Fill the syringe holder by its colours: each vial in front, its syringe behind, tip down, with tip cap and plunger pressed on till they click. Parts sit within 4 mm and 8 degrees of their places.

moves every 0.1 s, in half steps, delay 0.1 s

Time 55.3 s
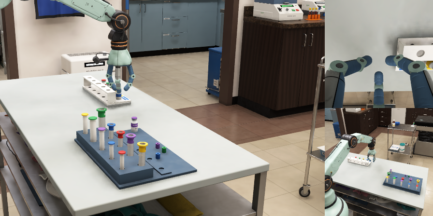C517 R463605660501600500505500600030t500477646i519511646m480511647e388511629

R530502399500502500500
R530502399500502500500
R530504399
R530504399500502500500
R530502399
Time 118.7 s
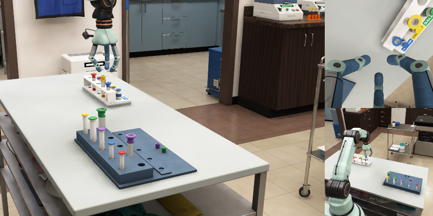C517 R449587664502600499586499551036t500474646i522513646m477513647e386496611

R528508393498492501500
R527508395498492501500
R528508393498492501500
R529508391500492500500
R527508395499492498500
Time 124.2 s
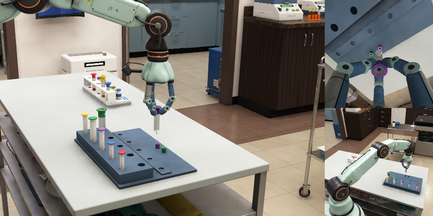C517 R499596568500600500557501582011t500486646i513507646m489507645e414516567

hold
hold
R500516497
R501530494501500502500
R501532494
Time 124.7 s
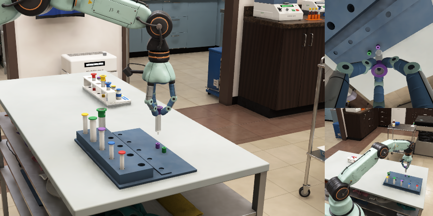C517 R499597569500600500557500582011t500486646i513507646m489507645e414517567

R500528497i482491489m518491489
R500520500
R500514500
R500508500
hold
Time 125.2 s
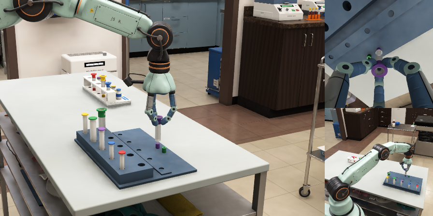C517 R499604568499600500557500582011t500487646i513507646m489507645e415520567

hold
R500512500t500517491i478488486m521488486
R500524500t500526484i468482474m531482474
R500528500t500528481i465481469m534480469
R500536500t500528481i465480469m534480469
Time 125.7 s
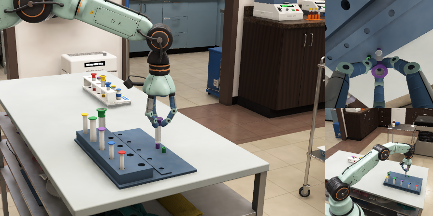C517 R499605568500600500557500582010t500488645i512507645m489507645e416521567

R500536500t500528481i466480470
hold
hold
R498514501t500525484i468481474m532480473
R498496501t500522487i472483479m528483479
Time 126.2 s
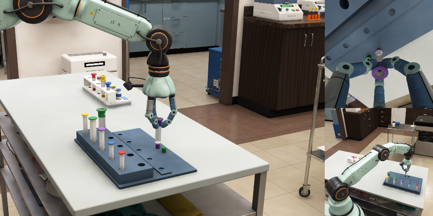C517 R499606568500600500557500582010t500488644i512508644m489507644e416522567

R500476500t500519489i475485482m525484482
R500456500t500518490i477486484m523486484
R500452500t500517491i478488486m522487485
R500464500t500516491i479488487m520488486
R502482499t500515492i480489488m519488488
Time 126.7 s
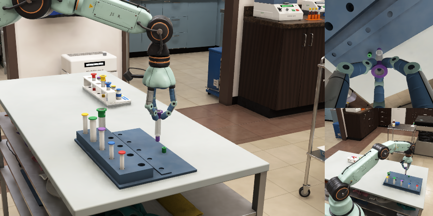C517 R499598568499600500557500582011t500487645i513507645m489507645e415518567

R502494499i481489488m519489488
R500500500m518489488
Rt500514493i481490489m518489489
R498498504
R491490522i482490489
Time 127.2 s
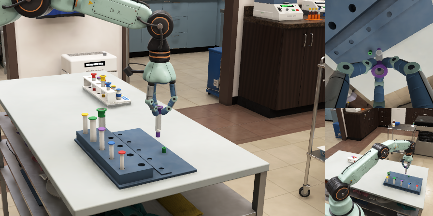C517 R499596568499600500557500582011t500487646i513507646m489507645e414517567

R480480544
R468474571
R460478587m517490489
R457480596501498502500
R453480599501496502500
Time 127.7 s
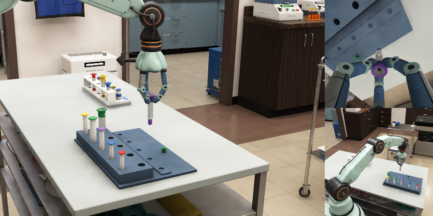C517 R492591585499600500557500582011t500487646i513507646m489507646e409508574

R453482599500494500500
R453484602500494500500
R455484600500494500500
R455484598501494502500
R455486598501496502500
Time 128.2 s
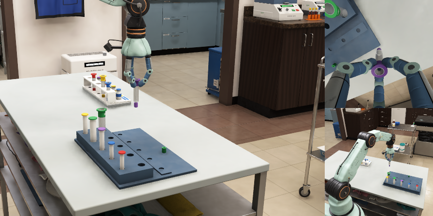C517 R479586612500600500552500585011t500487646i513507646m489507646e401498587

R453486599500496500500
R455484600502496499500
R455486598503496500500
R455488598501496502500
R456486599500496500500
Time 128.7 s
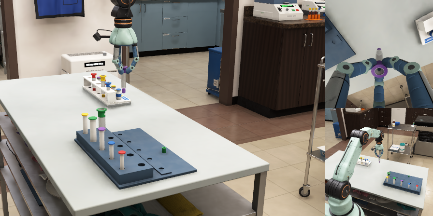C517 R466582640500600500549500587011t500487646i513507646m489507646e394495598

R455486600500496500500
R453486599
R455486598501496502500
R455488598
R455488598502496499500
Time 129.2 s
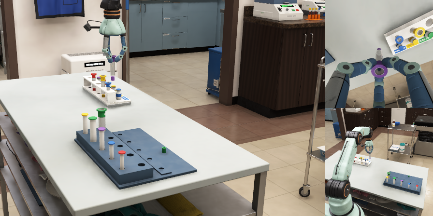C517 R454578667500600500546500589011t500487646i513507646m489507646e389499611

R456488592502496499500
R466490572
R478494548501498502500
R491496524
R498498507
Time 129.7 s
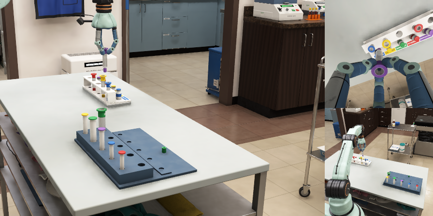C517 R445575687500600500544500590011t500487646i513507646m489507646e386508623

hold
hold
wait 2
B500503500
B500508500
Rt500514492i483489489 B500514500
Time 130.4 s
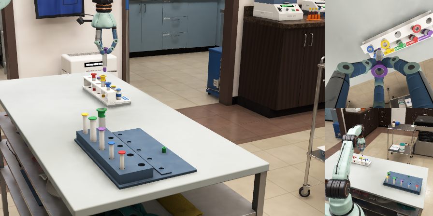C517 R445575687500600501544500590011t500487646i513507646m489507646e386509624

B500520500
R498502501499500498500 B500525500
R498502501 B500528500
B501531499
B501533499
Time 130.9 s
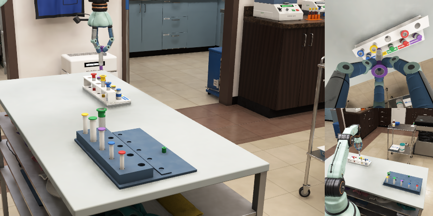C517 R439575697500600500544500590011t500487646i513507646m489507646e380509634

B500535500
B500535500
B500534500
B500533500
B500530500
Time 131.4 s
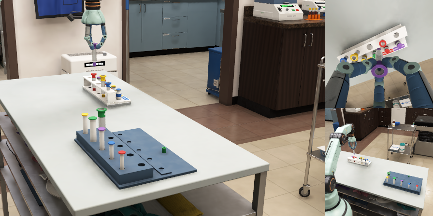C517 R430575714500600500544500590011t500487646i513507646m489507646e371509651

B501526499
B501521499
B500517500
B500512500
Ri482491489 B500506500
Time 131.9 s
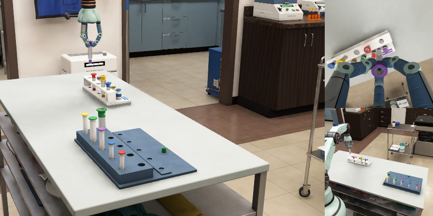C517 R424575726500600500544500590011t500487646i513507646m489507646e365509662

hold
hold
R502498499
hold
hold
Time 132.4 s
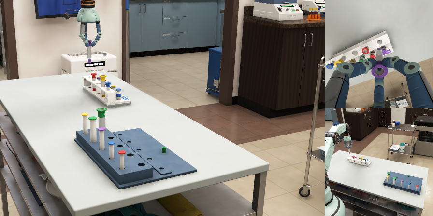C517 R424575727500600500544500590011t500487646i513507646m489507646e364509664

hold
R500504500
R498526501
R497550502
R497558502
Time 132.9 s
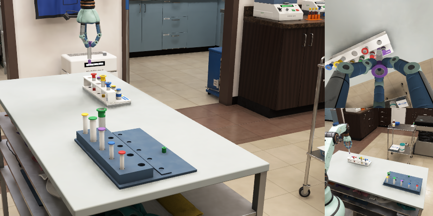C517 R424577727500600500544500590011t500487646i513507646m489507646e364509664

R498550501
R500530500
R500510500
hold
hold
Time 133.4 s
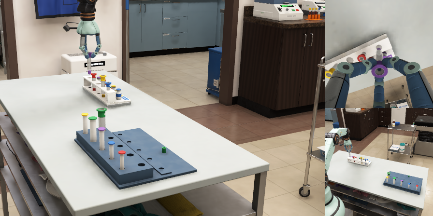C517 R423588727500600500544500590011t500487646i513507646m489507646e365511665

R500522500
R500544500
R500550500
R500542500502500499500
R499526498
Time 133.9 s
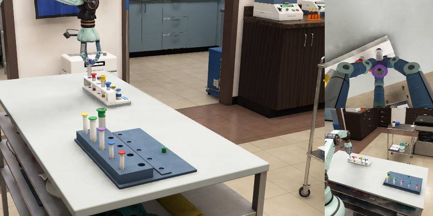C517 R423596727500600500544500590011t500487646i513507646m489507646e365513665

hold
hold
hold
R500514500
R500526500
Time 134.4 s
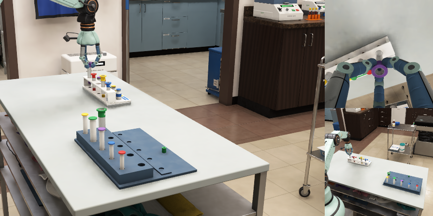C517 R423599727501600501544499590011t500487646i513507646m489507646e365513665

R501528502i483489489
R501520502
hold
R499504498
hold
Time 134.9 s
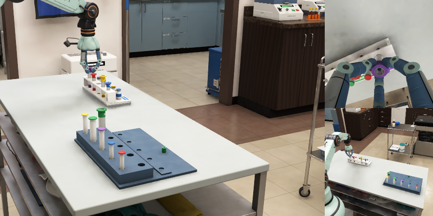C517 R423604727501600501544499590011t500487646i513507646m489507646e366516666

R500500500
Rt500511495i487492493m513492493
Rt500504498i495497498m505497498
Rt500499500i501500500m499500500
Rt500497500i503501500m497501500
Rt500495500i504502500m496502500
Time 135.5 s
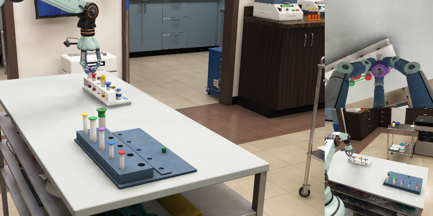C517 R423604727501600501544499590015t500485646i515508646m488508646e366516666

Rt500489500i509506500m490506500
Rt500491500i507505500m492505500
Ri504503500
hold
hold
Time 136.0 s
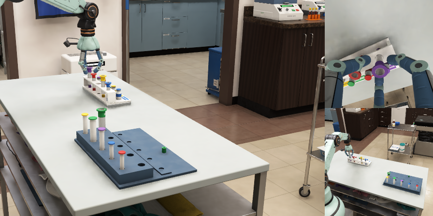C517 R423604727501600501544499590035t500474646i522513646m478513646e366516666

hold
R500474500t500497501i502502501m497501501
R501448494
R508436467i502501500
R515440437
R520460413
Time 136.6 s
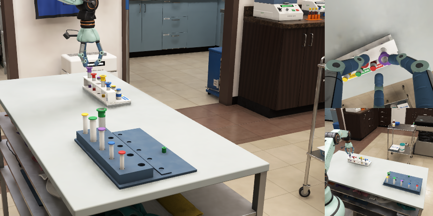C517 R424593722501600501544499590040t500472647i524514647m476514647e365510663

R524486401
R526498394498500501500
R525502395
R525504395
R525504395
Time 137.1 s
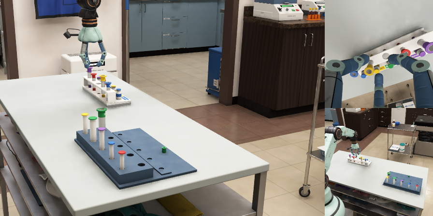C517 R430590695500600501544499590041t500471647i525514646m476514647e366495648

R525504395
R525504395
R525504395
R525504395
R525504395
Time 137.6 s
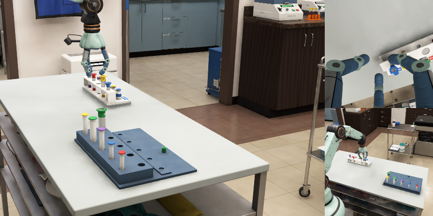C517 R437591665500600501544499590041t500471647i525514646m476514647e368488634

R525504395497500500500
R525506395
R525506395
R525504395
R525504395
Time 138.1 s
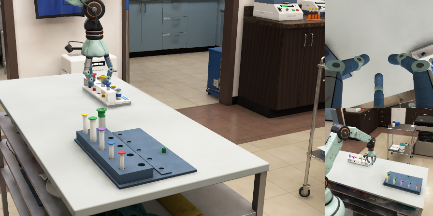C517 R444593636500600501544499590041t500471647i525514646m476514647e370486622

R525504395
R525504395
R525504395
R523504396
R525504395
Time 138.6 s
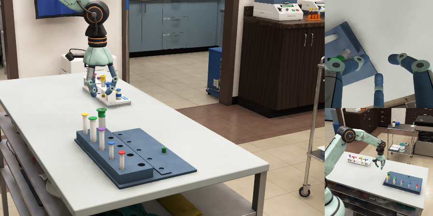C517 R450594607500600501543499590041t500471647i525514646m476514647e375488609

R523504403
R517504425
R511502447497500500500
R505502474
hold
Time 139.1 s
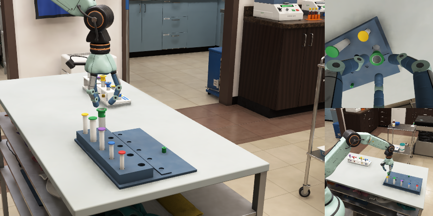C517 R455595586500600500544500590041t500471647i525514646m476514647e379493598

hold
hold
hold
R499518498
R499536498497500500500
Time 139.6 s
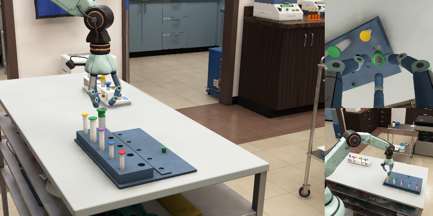C517 R455595586500600500544500590041t500471647i525514646m476514647e379493598

R499540498
R498536501497500500500t500507499i495497500m506497499
R498522501t500512499i490494500m510494499
R500510500499500498500t500507500i495497500m505497500
Rt500504499i494497498m506496498
